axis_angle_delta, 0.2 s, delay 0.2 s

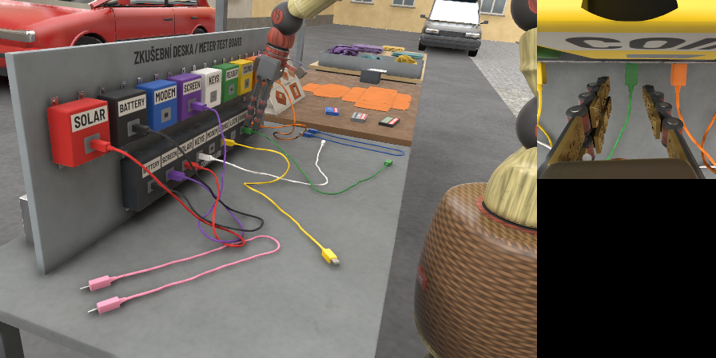R 627 -346 116, 22 -5 -97, -23 -97 -1, 40. Base. Camera 539 814 435, 3 -92 -39, -99 -7 8

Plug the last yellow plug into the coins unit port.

position: -4.2 9.8 0.5; rotation: -0.01 0.01 1.00 26.7
base: 0.0 0.0 0.0
